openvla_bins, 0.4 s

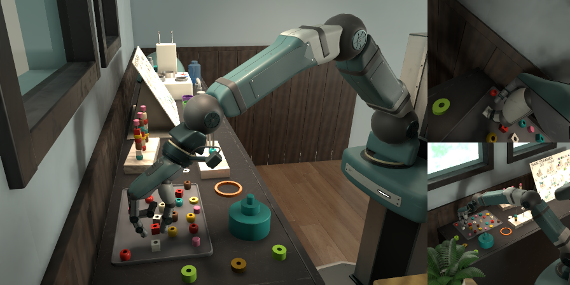R -114 164 651, 4 96 27, -95 12 -28, 10, tips 15 29 124, 15 65 125, 7 43 74. Base. Camera 454, 0 -92 -39

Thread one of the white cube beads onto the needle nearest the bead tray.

128 130 128 128 128 127 26 128 128 128 128 128 128 128 128 128 128 128 128
